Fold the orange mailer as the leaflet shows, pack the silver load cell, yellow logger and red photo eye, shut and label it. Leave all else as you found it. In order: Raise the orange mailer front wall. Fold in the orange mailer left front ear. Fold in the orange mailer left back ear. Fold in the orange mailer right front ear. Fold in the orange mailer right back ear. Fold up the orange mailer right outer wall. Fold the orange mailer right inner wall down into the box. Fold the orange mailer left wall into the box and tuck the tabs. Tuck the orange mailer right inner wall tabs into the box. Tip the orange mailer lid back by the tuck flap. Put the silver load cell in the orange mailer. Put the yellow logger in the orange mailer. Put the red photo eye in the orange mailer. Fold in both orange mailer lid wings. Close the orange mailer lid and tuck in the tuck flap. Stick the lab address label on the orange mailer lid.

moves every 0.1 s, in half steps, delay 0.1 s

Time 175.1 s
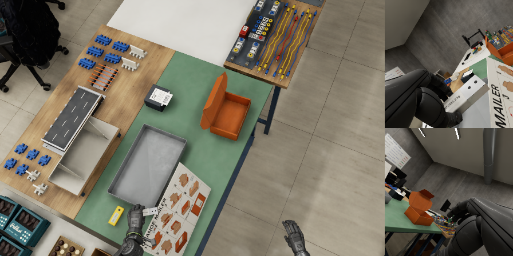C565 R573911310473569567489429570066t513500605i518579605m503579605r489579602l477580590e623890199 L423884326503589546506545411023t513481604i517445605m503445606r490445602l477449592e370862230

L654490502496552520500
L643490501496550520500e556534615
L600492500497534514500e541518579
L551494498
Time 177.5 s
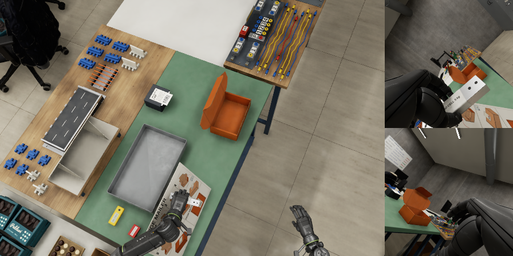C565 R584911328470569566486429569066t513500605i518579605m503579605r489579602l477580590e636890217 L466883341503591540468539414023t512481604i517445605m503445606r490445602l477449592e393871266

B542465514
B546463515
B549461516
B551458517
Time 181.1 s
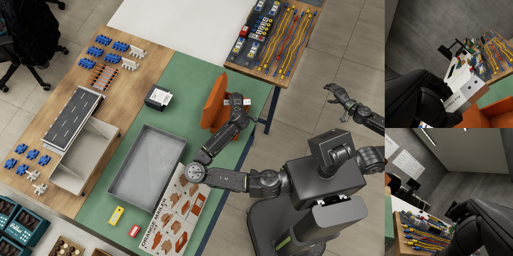C565 R643911479452569554467429562066t513500605i518579605m503579605r489579602l477580590e726890390 L526883457491591539495539408024t513481605i517445605m503445606r490445602l477449592e479871364

hold
L511534534492508498500
L523572570484518496500
L533600598478524495500
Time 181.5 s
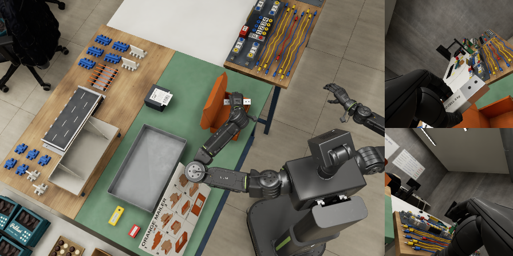C565 R643911479452569554467429562066t513500605i518579605m503579605r489579602l477580590e726890390 L527886460493592537492537407024t513481605i517445605m503445606r490445602l477449592e479872366

L534610605475526495500
L525614600475526495500
L513620589475528495500
L495628575478526495500
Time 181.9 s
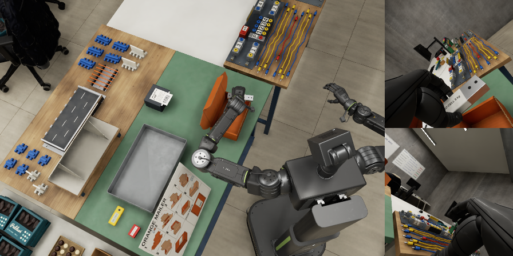C565 R643912479452569554467429562066t513500605i518579605m503579605r489579602l477580590e726890390 L532905478500597523478522405024t513481604i517445605m503445606r490445602l477449592e486880381

L477636563478526495500
L464640549481520497500
L461642538488516498500e543540537
L470632522494508499500
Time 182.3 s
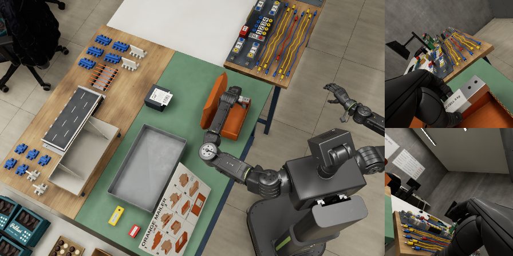C565 R643911479452569554467429562066t513500605i518579605m503579605r489579602l477580590e726890390 L529929488506599509465510407024t513481604i517445605m503445606r490445602l477449592e494887391

L481620510
L490608501
L496600498
L499578497
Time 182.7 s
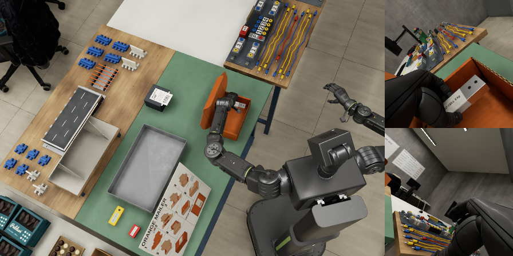C565 R643911479452569554467429562066t513500605i518579605m503579605r489579602l477580590e726890390 L526950491507600507463509408024t513481604i517445605m503445606r490445602l477449592e500894394

L499552497
L499524497t499484496i499507498
hold
hold
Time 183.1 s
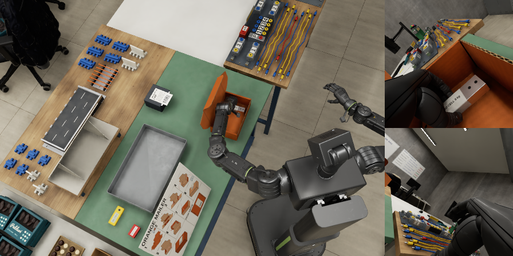C565 R643912479452569554467429562066t513500605i518579605m503579605r489579602l477580590e726890390 L525959491506600507463509408024t513481604i517444605m503445606r490445602l477449592e504899395

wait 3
L502496496
hold
L500496496
hold
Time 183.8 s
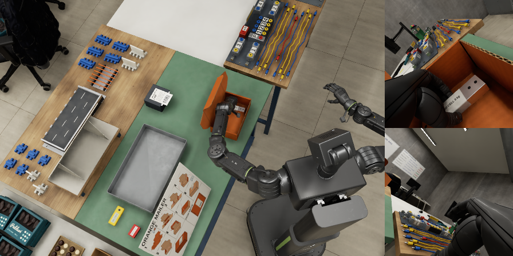C565 R643911479452569554467429562066t513500605i518579605m503579605r489579602l477580590e726890390 L526959490506600507463509408023t513481604i516444605m503445606r490445602l477449592e504899395

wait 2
Lt499492498i500504499m500502499r500502499
L499496497t500501500i500501500m500501500r500501500
L499492497i500499500m500499500r500499500l500499500
L499482497t500501500i500498500m500498500r500498500l500498500
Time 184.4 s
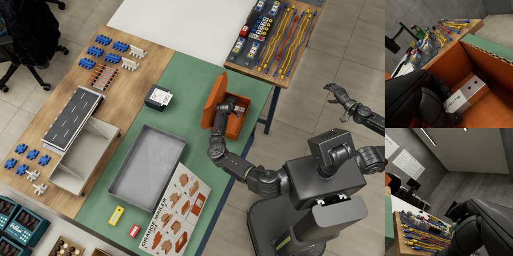C565 R643911479452569554467429562066t513500605i518579605m503579605r489579602l477580590e726890390 L525959490506600507463509408025t513482605i516444605m503445606r490445602l477449592e504899395

L499446497t500501500i500497500m500497500r500497500l500497500
L501404498t500502500i500497500m500497500r500496500l500496500
L501374498t500507500i500492500m500490500r500490500l499487500e466444500
L503364495t500511500i501487500m500486499r500487500l499481500
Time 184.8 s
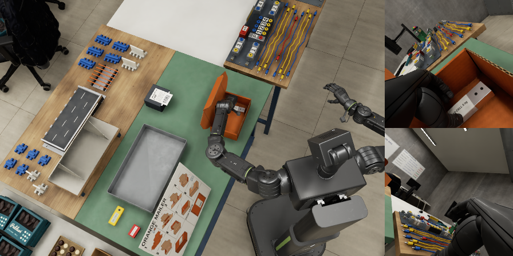C565 R643912479452569554467429562066t513500605i518579605m503579605r489579602l477580590e726890390 L526951490506600507463509408030t513484605i517441605m503442606r490442602l478446592e501896394

L514368474509490500500t500515500i501483500m500483499r500485501l499480499
L531374448517478502500t500510500i501488500r500487500l500487498
L539378430523470504500
L536378422524468502500
